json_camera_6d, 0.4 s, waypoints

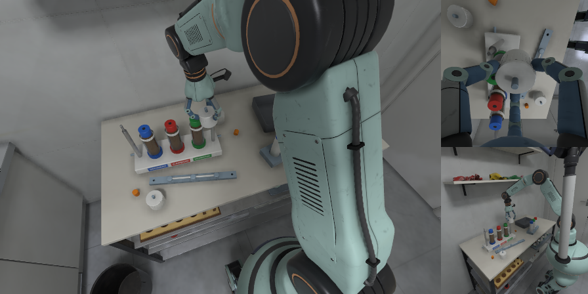R -46 -119 672, 14 54 83, -16 84 -52, 54, tips 0 -33 146, 31 18 147, -31 19 146. Base. Head -19 55. Camera 747, 0 -57 -82
{"arm": {"position": [-0.046, -0.119, 0.672], "rotation": [0.977, 0.060, -0.203, -0.159, 0.840, -0.519], "gripper": 0.054, "thumb": [0.000, -0.033, 0.146], "index": [0.031, 0.018, 0.147], "middle": [-0.031, 0.019, 0.146]}, "base": [0.000, 0.000, 0.000], "head": [-0.333, 0.961]}

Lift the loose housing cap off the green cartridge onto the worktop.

{"arm": {"position": [0.022, -0.089, 0.694], "rotation": [0.601, 0.622, -0.503, -0.794, 0.538, -0.283], "gripper": 0.039, "thumb": [0.000, -0.019, 0.141], "index": [0.008, 0.007, 0.138], "middle": [-0.008, 0.009, 0.138]}, "base": [0.000, 0.000, 0.000], "head": [-0.333, 0.960]}
